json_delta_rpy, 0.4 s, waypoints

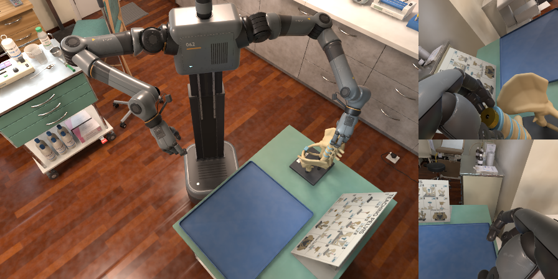R 482 -145 475, -12 45 -89, 99 15 -6, 28, tips 17 16 108, 27 77 109, 6 43 74, -13 40 67. L 420 540 295, 1 -2 -100, -87 49 -2, 36, tips 17 -20 124, 26 -72 124, 6 -72 125, -13 -40 63. Base. Camera 1100 -79 1389, -57 4 -82, 11 99 -3

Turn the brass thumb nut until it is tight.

{"right": {"position": {"x": 1.9, "y": -0.4, "z": -0.9}, "rotation": {"roll": -0.2, "pitch": -0.1, "yaw": 0.5}, "thumb": {"thumb_x": -0.1, "thumb_y": 0.1, "thumb_z": -0.1}, "index": {"index_x": 0.1, "index_y": -0.1, "index_z": 0.0}, "middle": {"middle_x": 0.0, "middle_y": 0.1, "middle_z": -0.5}, "ring": {"ring_x": 0.0, "ring_y": 0.0, "ring_z": 0.1}}, "left": {"position": {"x": 0.7, "y": 0.5, "z": -0.1}, "rotation": {"roll": 0.3, "pitch": -0.1, "yaw": 25.5}, "thumb": {"thumb_x": 0.1, "thumb_y": -0.2, "thumb_z": 0.0}, "index": {"index_x": -0.4, "index_y": -0.4, "index_z": 0.0}, "middle": {"middle_x": 0.0, "middle_y": 0.1, "middle_z": -0.6}, "ring": {"ring_x": 0.0, "ring_y": -0.9, "ring_z": 4.5}}, "base": {"forward": 0.0, "left": 0.2, "turn_left": 0.0}}
